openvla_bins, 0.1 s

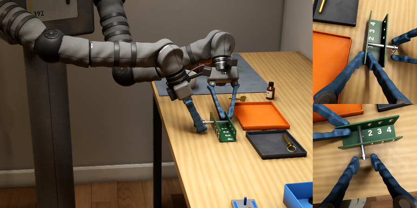R 134 64 1627, 42 83 36, 10 36 -93, 32. L 223 41 1671, 5 97 -24, -100 3 -8, 2. Camera 667, 0 -93 -36

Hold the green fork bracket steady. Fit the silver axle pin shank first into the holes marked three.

130 127 128 128 130 124 78 128 128 128 128 128 128 1
